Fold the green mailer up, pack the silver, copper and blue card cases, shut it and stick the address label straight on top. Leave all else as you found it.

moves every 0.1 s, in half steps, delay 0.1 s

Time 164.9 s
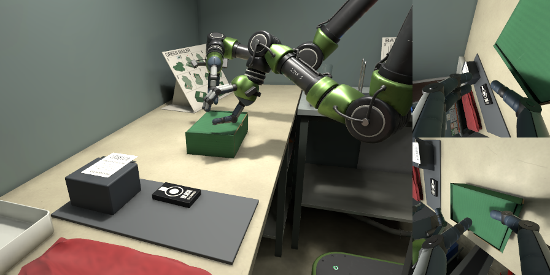C522 R506562509491584446502554584048t500477646i512522647m488562647e590536518 L502563454418548468546588515033t500526646i512476646m488476646e592553408

R562490586479536494500t500507497i500495498m500491500 L381500452498450513500
R547492562485526494500t500504500i500496500m500498500 L380502454498450513500
R527496534t500504500m500492500 L380504454498450513500
Ri500497501m500489500 L380512454500450513500
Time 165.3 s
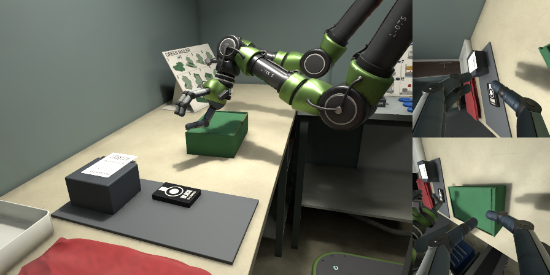C522 R515560522482578439520563575033t500486645i512515646m488557647e600541523 L483563446428543446535590525033t500526646i512476646m488476646e579548416

Ri500497500 L380524454500450513500
Rm500489500 L384546454501454512500
Rm500489500 L394562453502460510500
Rm500489500 L412568444503474508500
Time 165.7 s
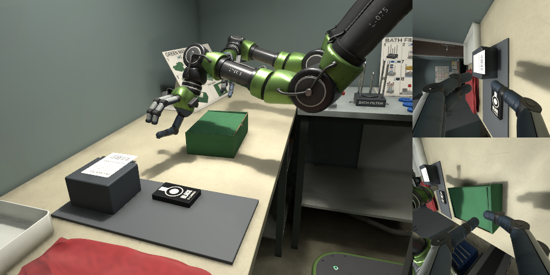C522 R516560524482577439522564574024t500488645i512512647m488546647e601541523 L465566438443538427521592532033t500526646i512476646m488476646e563538423

Rm500488500 L433562439502486505500
Rm500488500 L458544450
Rm500488500 L479524467502498501500
Rm500487499 L494510486
